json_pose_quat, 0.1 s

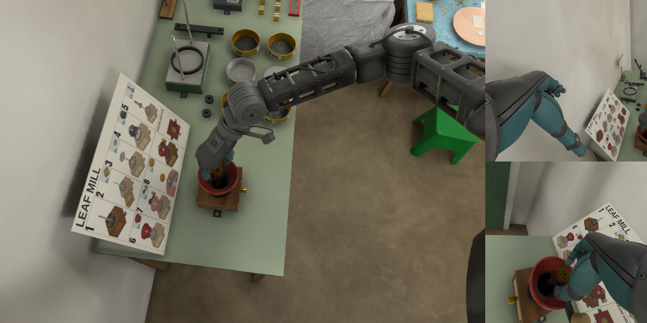R 537 -307 184, 0 -1 -100, 70 71 0, 30, tips 15 16 124, 15 78 125, 7 44 74, -10 40 66. L 650 40 703, 3 -33 -94, -77 60 -23, 96, tips 15 12 123, 21 -106 124, 4 -106 125, -13 -107 122. Camera 439 7 1022, 4 -38 -92, -99 -12 1
{"right": {"position": [0.537, -0.307, 0.184], "rotation": [0.002, 0.379, 0.926, -0.003], "gripper": 0.030, "thumb": [0.015, 0.016, 0.124], "index": [0.015, 0.078, 0.125], "middle": [0.007, 0.044, 0.074], "ring": [-0.010, 0.040, 0.066]}, "left": {"position": [0.650, 0.040, 0.703], "rotation": [0.058, 0.420, -0.892, 0.157], "gripper": 0.096, "thumb": [0.015, 0.012, 0.123], "index": [0.021, -0.106, 0.124], "middle": [0.004, -0.106, 0.125], "ring": [-0.013, -0.107, 0.122]}}

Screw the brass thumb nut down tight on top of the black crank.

{"right": {"position": [0.538, -0.306, 0.185], "rotation": [0.003, 0.301, 0.954, 0.002], "thumb": [0.015, 0.017, 0.124], "index": [0.014, 0.078, 0.125]}}
